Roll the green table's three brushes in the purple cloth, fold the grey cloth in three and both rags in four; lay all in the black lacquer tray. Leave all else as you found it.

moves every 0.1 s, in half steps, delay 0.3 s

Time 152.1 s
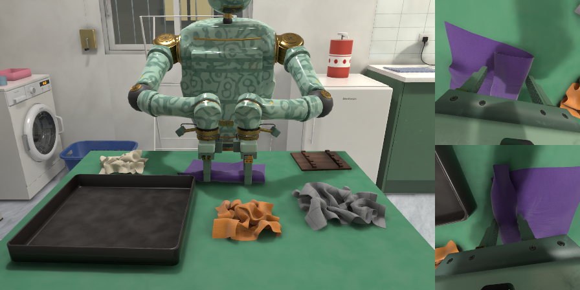C521 R489613483499600500504500600039e432561528 L520615485500600500496500400084e581566523

L500498502500500500494
hold
L500498500
hold
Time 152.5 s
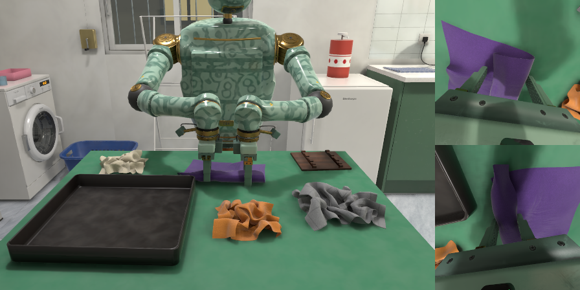C521 R489613483499600500504500600039e432561528 L520616485500600500496500400084e581566523

L500498500500500500493
L500498498
L499500496498500500493
L499500496
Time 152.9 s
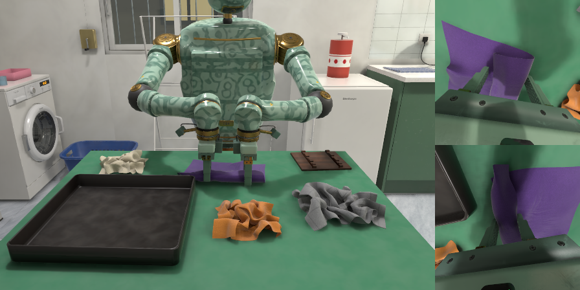C521 R489613483499600500504500600039e432561528 L520616485500600500496500400070e581566523

L499500496500500500493
L499498494
L499498494500500500494
L499498494
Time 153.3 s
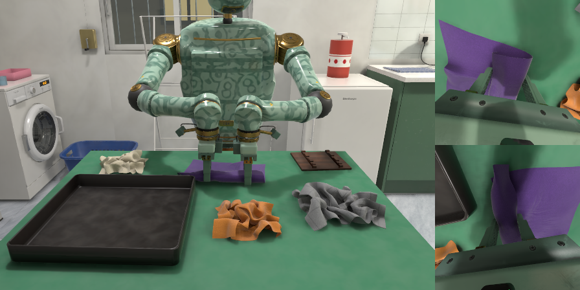C521 R489613483499600500504500600039e432561528 L520616484500600500496500400056e581566523

L499498496500500500493
L502500498
L502500498
hold
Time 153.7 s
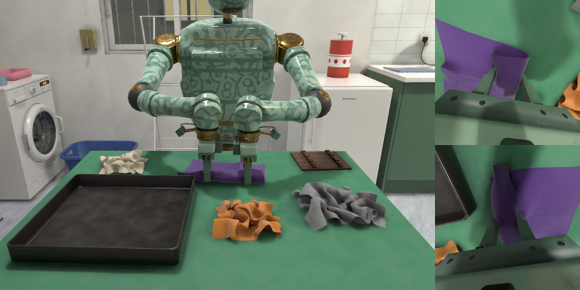C521 R489613483499600500504500600039e432561528 L520616482500600500496500400043e580566522

hold
L500498500
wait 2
R500502500
hold
R500504502
